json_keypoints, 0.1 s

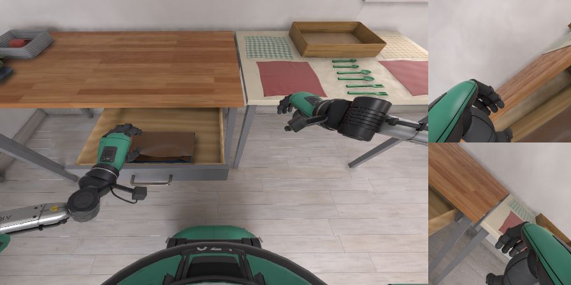R 467 -223 899, 25 4 -97, 95 16 25, 44, tips 15 18 125, 21 76 126, 4 76 126, -13 77 122, -28 78 109. L 412 242 855, 67 -2 -74, -74 5 -67, 37, tips 15 -21 124, 21 -72 125, 4 -73 126, -13 -73 121, -28 -75 110. Base. Head 0 49. Camera 136 0 1269, 55 0 -84, 0 -100 0
{"right": {"points": [437.1, -227.2, 1014.7, 436.5, -228.1, 890.5, 497.4, -217.9, 906.5], "thumb": [14.6, 17.6, 124.6], "index": [21.1, 76.3, 125.6], "middle": [3.8, 76.5, 125.5], "ring": [-12.5, 76.7, 121.7], "little": [-27.6, 78.2, 108.7]}, "left": {"points": [330.8, 243.5, 943.4, 390.9, 243.0, 835.7, 432.6, 240.3, 873.8], "thumb": [15.2, -21.1, 124.0], "index": [20.6, -72.4, 125.2], "middle": [3.7, -72.9, 125.8], "ring": [-12.7, -73.2, 121.4], "little": [-28.0, -75.4, 109.5]}, "base": [0.0, 0.0, 0.000], "head": [-0.001, 0.850]}

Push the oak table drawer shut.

{"right": {"points": [437.3, -227.0, 1014.6, 436.8, -227.9, 890.5, 497.4, -217.8, 906.4], "thumb": [14.8, 17.8, 124.6], "index": [21.0, 75.8, 125.6], "middle": [3.8, 75.9, 125.4], "ring": [-12.5, 76.8, 121.6], "little": [-27.6, 78.4, 108.7]}, "left": {"points": [301.8, 242.5, 932.0, 369.1, 241.7, 828.7, 408.2, 239.7, 869.8], "thumb": [15.3, -20.7, 124.0], "index": [20.7, -72.1, 125.0], "ring": [-12.7, -73.1, 121.4], "little": [-27.9, -75.2, 109.5]}, "head": [-0.003, 0.848]}
